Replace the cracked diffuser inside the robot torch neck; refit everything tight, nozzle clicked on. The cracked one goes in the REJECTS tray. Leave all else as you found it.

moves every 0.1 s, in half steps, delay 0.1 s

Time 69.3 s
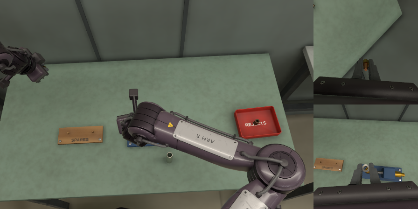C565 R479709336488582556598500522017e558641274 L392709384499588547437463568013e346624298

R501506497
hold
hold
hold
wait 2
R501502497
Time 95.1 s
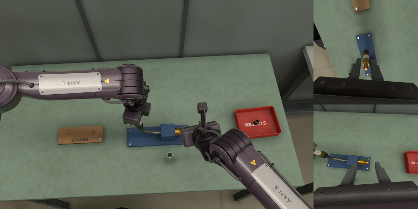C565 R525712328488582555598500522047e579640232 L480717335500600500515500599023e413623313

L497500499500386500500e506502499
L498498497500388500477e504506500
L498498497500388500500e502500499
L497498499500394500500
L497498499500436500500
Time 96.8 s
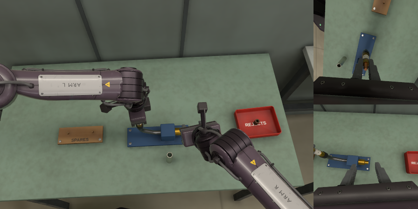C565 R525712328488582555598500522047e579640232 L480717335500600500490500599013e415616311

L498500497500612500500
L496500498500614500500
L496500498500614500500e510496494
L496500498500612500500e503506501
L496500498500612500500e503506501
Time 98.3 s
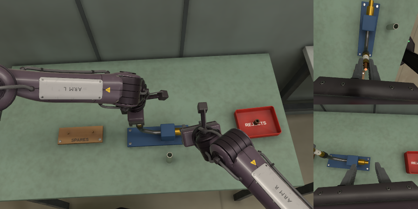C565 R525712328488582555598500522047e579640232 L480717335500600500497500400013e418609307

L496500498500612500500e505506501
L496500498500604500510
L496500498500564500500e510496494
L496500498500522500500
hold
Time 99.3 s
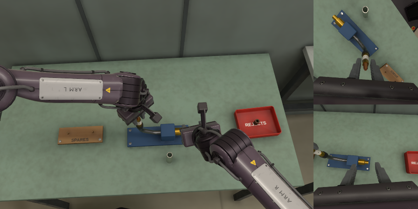C565 R525712328488582555598500522047e579640232 L480717335500600500435500424023e418609307

L497498499500388500500
L496498498500386500500
L496498498500388500500
L496498498500388500500
L498500497501388502500
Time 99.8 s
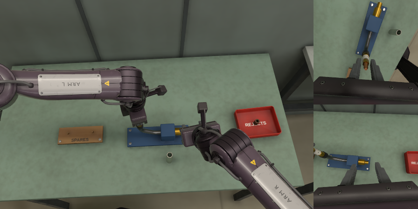C565 R525712328488582555598500522047e579640232 L480717335500600500537500407023e414619312

L499500498501388502500e505526504
L499498498500388500500e503508501
L496498498500388500500e506500499
L496498498502388499500e506498499
L498498497502388499500e506502499
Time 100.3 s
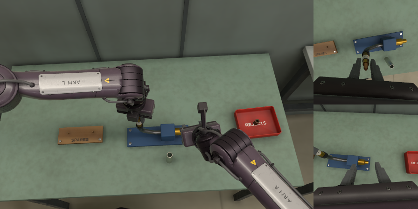C565 R525712328488582555598500522047e579640232 L480717335500600500599500490023e413623313

L496498498500388500500e511504498
L496500498500388500500e506502499
L498500497500388500500e509506499
L497498499500386500500e506504499
L497498499500386500500e506502499
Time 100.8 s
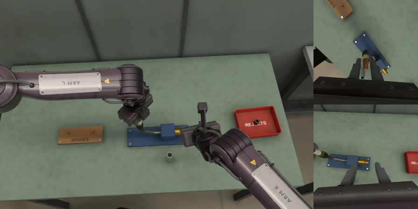C565 R525712328488582555598500522047e579640232 L480717335500600500555500584023e413623313

L496498498500388500500e504504500
L498498497500388500500e506504499
L498498497500388500500e506502499
L497498499500388500477e504504500
L497500499500388500500e506502499
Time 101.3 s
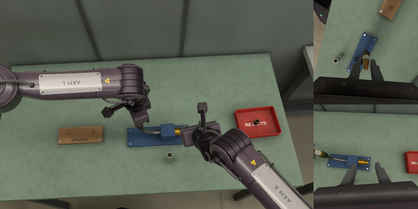C565 R525712328488582555598500522047e579640232 L480717335500600500451500587023e413623313

L496500498500394500500
L498498497500436500500e501512502
L496498498500478500500
hold
hold
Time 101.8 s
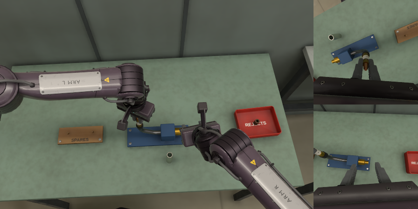C565 R525712328488582555598500522047e579640232 L480717335500600500410500543013e413625314

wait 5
L498498497
hold
hold
R489506485500502500500 L498498497500544500500
R482516473500506500500 L498498497500590500500e511476491
R476524463500508500500 L498498497500604500500
R471530457500508500500 L498498497500602500500
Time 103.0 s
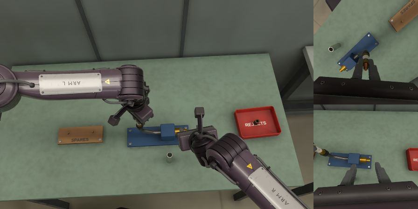C565 R523715324489582556598500519047e579641231 L480717335500600500437500578013e413622313

R469532453500510500500 L498498497499602498500e515472489
R469532453498510501500 L498498497499604498500
R467532454497508499500 L498498497500604500500
R467532454499510498500 L500498496500604500500
R469532453500510500500 L500498496500604500500e520472482
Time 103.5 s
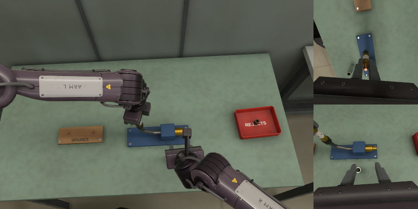C565 R514725312495583555600500510047e579644231 L480717336500600500531500595013e416614310

R469534453500508500500 L497498495500602500500e514482488
R472540463500510500500 L497498495500602500500e505498497
R475546477498510501500 L497498495500604500500e506502499
R483542494499508498500 L497498495500604500500e504504500
R491534505500506500500 L497498495500604500500e507506500
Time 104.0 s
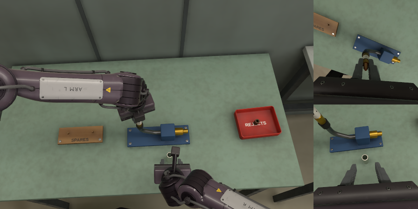C565 R507736303500584555600500500047e577650236 L480717336500600500597500525013e418610308

R496518505 L497498495500604500500e505506501
R497504499500500500500 L497498495498604501500e505508501
L497498495498602501500e506504499
L497498495500602500500e506502499
L497498495500604500500e504504500
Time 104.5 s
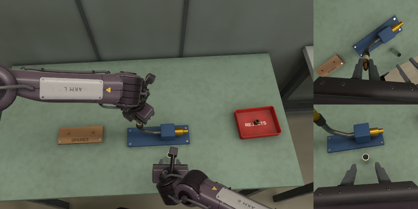C565 R507740304501584554600500498047e576653239 L480717336500600500573500432013e418610308

L497498495500600500500e504508502
L497498495500580500500
L497498495500560500500e503504501
L497498495500552500500e502510503
L497498495500552500500
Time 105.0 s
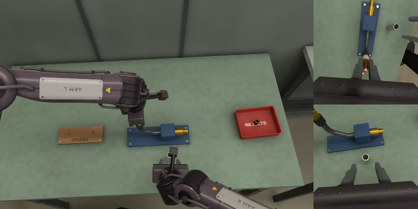C565 R507740304501584554600500498047e576653239 L480717335500600500504500400013e418610308

L497498495500552500500e504504500
L497498495500550500500
L497498495498550501500e506504499
L497498495500548500500e502510503
L497498495500532500500
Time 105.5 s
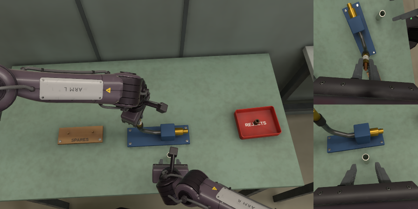C565 R507740304501584554600500498047e576653239 L480717335500600500458500409013e419609307

hold
hold
L497498495500502500516
hold
hold
hold
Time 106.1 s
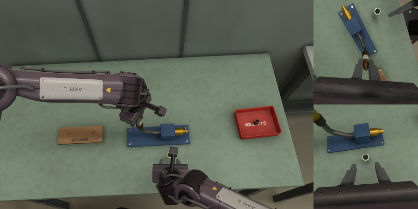C565 R507740304501584554600500498047e576653239 L480717335500600500450500413013e418610308

hold
hold
hold
hold
L497498499
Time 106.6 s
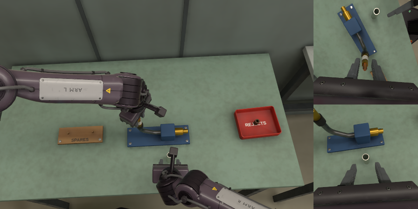C565 R507740304501584554600500498047e576653239 L480717335500600500449500414029e418610308

hold
hold
R500510507 L497482499
R498526517 L497466499500498500500
R499536522 L496450498500488500500
R498540524e487512530 L491440496500474500500
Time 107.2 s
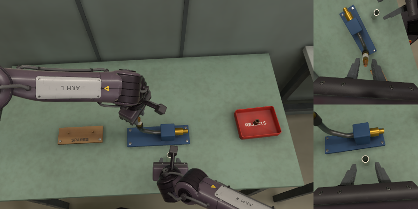C565 R507744307501584554600500498047e575654241 L480712335500600500451500413029e418608307

R498540524 L474442494500468500500
R498536524 L454454492500468500500
R497530518 L439470491500468500500
R498520513500500500460 L432482490500468500500
R500510507500500500460 L444488491500474500500
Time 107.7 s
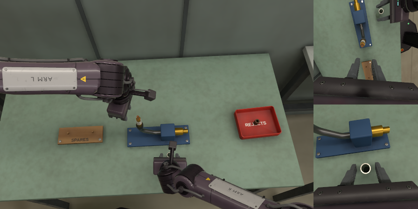C565 R507754314501584554600500498047e572658247 L470700334500600501479501402029e406601306

R498502501502500499460 L461490492498482501500
L481496495
R501498497500500500465 L494498497500498500500
hold
hold
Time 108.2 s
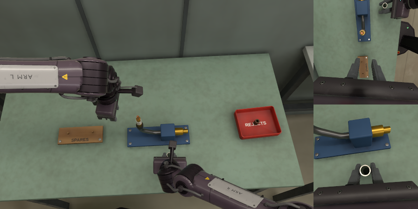C565 R507755314501584555600500498024e572659248 L463698333500600500491500400029e397600307

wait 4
L497500499
hold
hold
hold
R498484497 L482498501501496497500
R496466498500498500500 L463498508500492496500
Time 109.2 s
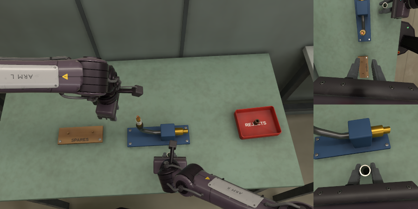C565 R507755314501584555600500498024e572659248 L462699333500600500491500400029e397600307

R494438501500496500500 L439496514500486493500
R489416504500492500500 L421494520499480491500
R481402511500488500500 L412492523501478490500
R474398519499488498500 L410492524501478490500
R468400525499488498500e487462546 L410494524499476491500
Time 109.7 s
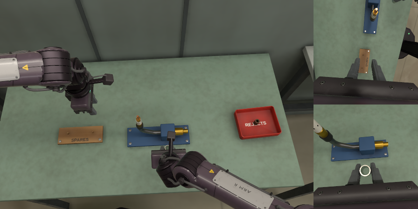C565 R504734316496584555600501506024e574652246 L443697339508600501508501400029e378601305

R462402531499488498500 L418496522501476490500e416528479
R458404536500488500500 L441496518505474488500e425536481
R457406534500488500500 L463496512508470486500
R455408535500488500500 L482494508511464482500
R455416535500490500500 L490496506514458480500
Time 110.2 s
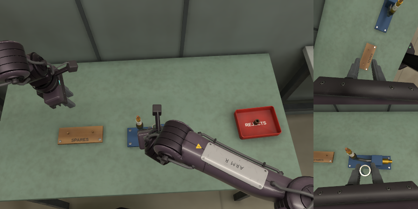C565 R493707326490584554598500518024e570642258 L427696344519598509534502406029e355608299

R460438530500492500500 L491496505514456480500
R470460524502494499500 L492496507514456480500
R484480512 L491496508516458479500
L491494508516458479500
L494494506512462481500
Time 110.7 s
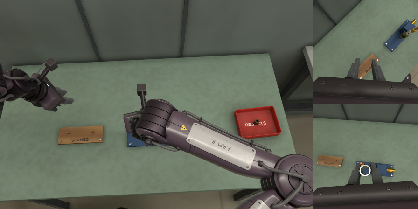C565 R485696332487584553597500523024e563636269 L424696347529590533570503429029e341616290

L495496503510468485500
L497498502507482492500
hold
R502498499
hold
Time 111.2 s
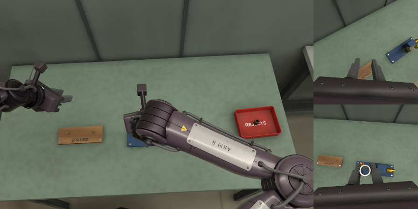C565 R485696332487584553597500523024e563636269 L423695348530585544583500444029e336620286

hold
hold
R502498496 L502496496
L504496495
R502498496
hold
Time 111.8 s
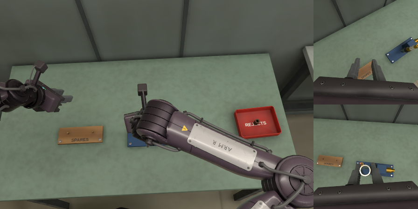C565 R486695332487584553597500523024e563636268 L423695348530585544582500443029e336620286

hold
hold
R491496505
R482496513e481484523
R474498519e475474526 Le506490503
R474502522e474484527
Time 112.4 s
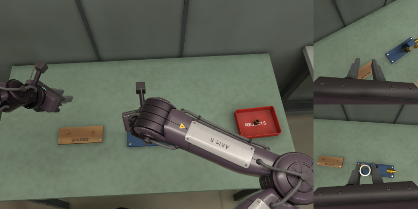C565 R484695334487584553597500523024e561634270 L423695348530585544582500443029e336620286

R481512515
R490524506
R496526500
R501522497
R502520496
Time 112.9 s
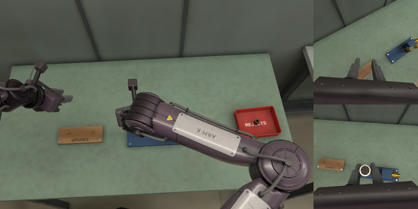C565 R479700338487584553597500523024e557634275 L423695348530585544582500443029e337619286

R502520496
R501520497
R501518497
R501518497
R502516496e502518499
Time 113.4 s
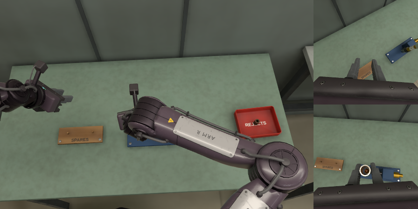C565 R479706338487584553597500523024e557637275 L423695348530585544582500443029e337619286

R501508497e500516500
Re501506502
R501498497
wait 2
R501500497
R501502497
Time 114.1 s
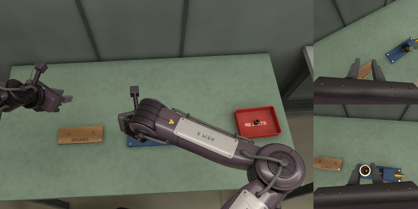C565 R479708338487584553597500523024e557640275 L423695348530585544582500443029e337619286

R501504497
R501506497
R501506497
R501506497
R501508497
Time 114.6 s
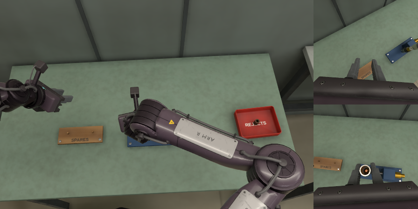C565 R479710338487584553597500523024e557641275 L423695348530585544582500443029e337619286

R501508497
R501506497
R501506497
R502508496
R502508496
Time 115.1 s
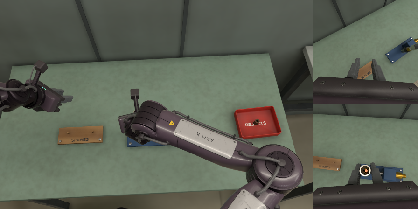C565 R479713338487584553597500523024e557642274 L423695348530585544582500443029e337619286

R501508497
R502506499
R501502497
R501500497
hold
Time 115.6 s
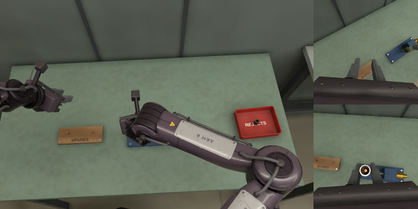C565 R479715338487584553597500523024e557643274 L423695348530585544582500443029e337619286

hold
R501508497
R501516497
R501520497
R501522497
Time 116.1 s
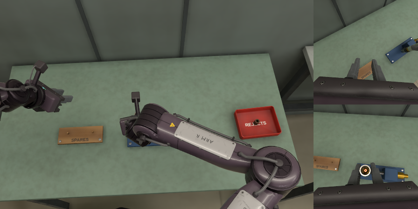C565 R479717338488584554597500523024e557644274 L423695348530585544582500443029e337619286

R501524497
R501522497
R501524497
R501520497
R501520497497498499500
R501518497
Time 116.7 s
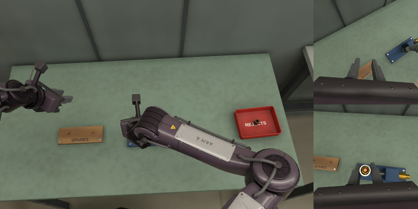C565 R479720338487583554597500523024e557646274 L423695348530585544582500443029e337619286

R501512497
R501504497
R501498497
R501494497
hold
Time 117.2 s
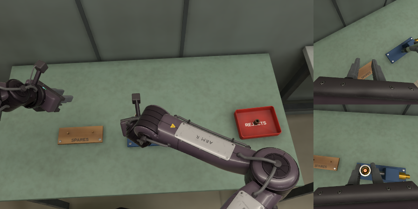C565 R479720338487584553597500523024e557646274 L423695348530585544582500443029e337619286

hold
hold
R501498497500500500522
hold
hold
hold
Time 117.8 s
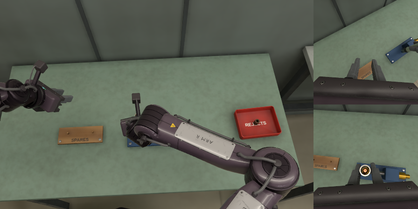C565 R479720338487584553597500524030e557646274 L423695348530585544582500443029e337619286

hold
hold
R501496495
R502486487
R504472479
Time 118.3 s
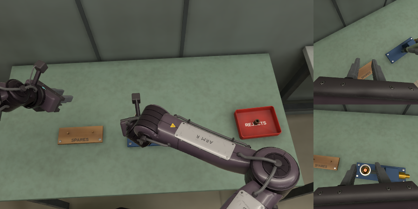C565 R480719337487584553597500524046e557646274 L423695348530585544582500443029e337619286

R508456470
R514444464
R528444465
R544450472
R567460484
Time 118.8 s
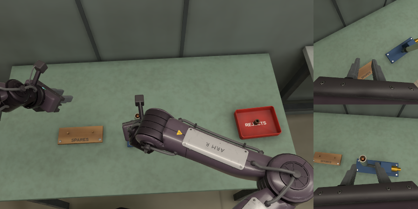C565 R484706330487584553597500524046e562640270 L423695348530585544582500443029e337619286

R586470492
R593474497e547488418
R591476498
R587476499
R580478498
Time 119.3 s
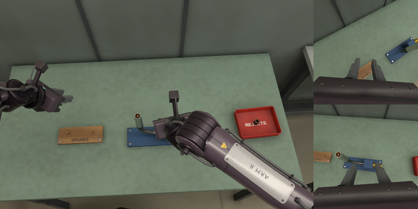C565 R508698328487584553597500524046e574636249 L423695348530585544582500443029e337619286

R562482499
R541488499
R518494499
R503498498
R499498498
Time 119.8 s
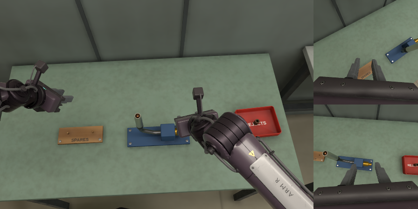C565 R520695329487584553597500524046e578636236 L423695348530585544582500443029e337619286

hold
hold
hold
hold
R498500497
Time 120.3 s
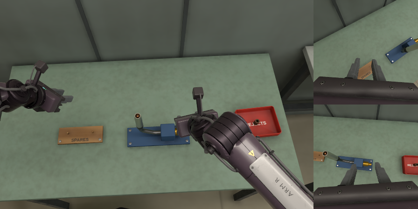C565 R520695329487584553597500524046e578636236 L423695348530585544582500443029e337619286

hold
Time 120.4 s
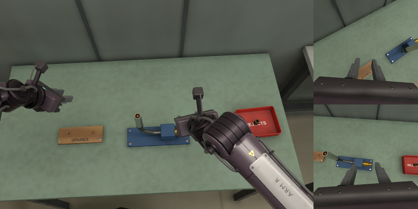C565 R520695329487584553597500524046e578636236 L423695348530585544582500443029e337619286

R499500498
hold
hold
hold
hold
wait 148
done
